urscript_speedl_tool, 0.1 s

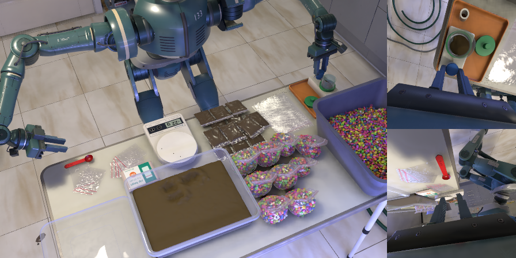R -468 1125 905, 75 59 29, -37 0 93, 27. L 488 1152 1298, 8 99 -13, -88 1 -47, 28. Base. Camera 1233, -1 76 65, 100 2 0

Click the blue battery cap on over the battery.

speedl(in_tool([0.000, 0.000, 0.000, 0.00, 0.00, 0.00]), a=5) # right
rq_move(193) # right
speedl(in_tool([0.003, 0.000, 0.019, -0.03, -0.12, 0.00]), a=5) # left
rq_move(255) # left
set_base([0.000, 0.000, 0.00])
